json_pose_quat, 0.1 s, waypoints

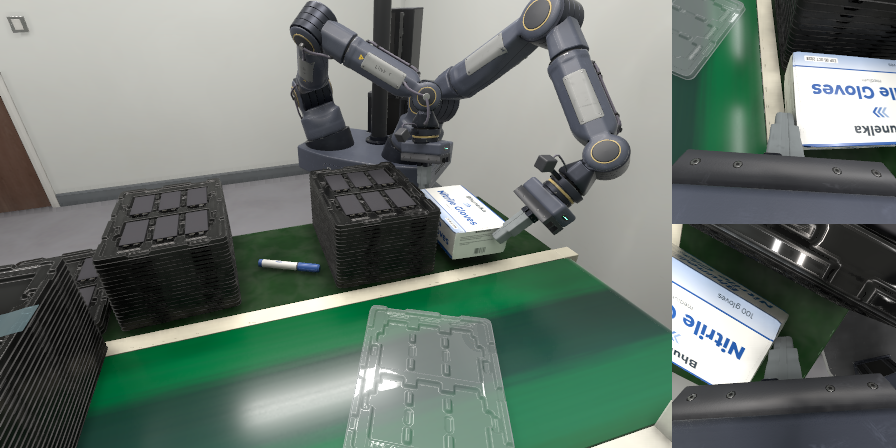R 280 263 830, 17 11 -98, -25 -96 -15, 0. L 418 468 829, 34 -61 -72, -82 -57 10, 0. Camera 1129 506 1240, -74 -44 -51, -49 87 -3
{"right": {"position": [0.280, 0.263, 0.830], "rotation": [0.066, -0.986, 0.130, -0.080], "gripper": 0.000}, "left": {"position": [0.418, 0.468, 0.829], "rotation": [0.213, 0.830, -0.414, 0.308], "gripper": 0.000}}

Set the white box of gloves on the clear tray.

{"right": {"position": [0.281, 0.266, 0.834], "rotation": [0.072, -0.985, 0.132, -0.082]}, "left": {"position": [0.416, 0.465, 0.832], "rotation": [0.219, 0.832, -0.407, 0.308]}}
